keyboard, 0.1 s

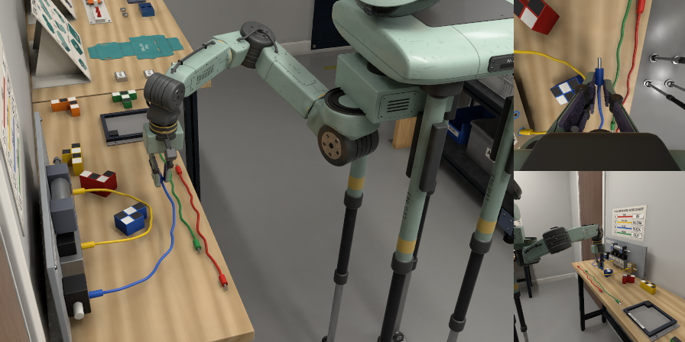R -212 870 1240, -10 99 11, 93 6 35, 13. Base. Camera 973, 1 57 82, 100 -2 0

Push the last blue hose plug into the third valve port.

> a2 r10 s4 k2 q3 j1 x13
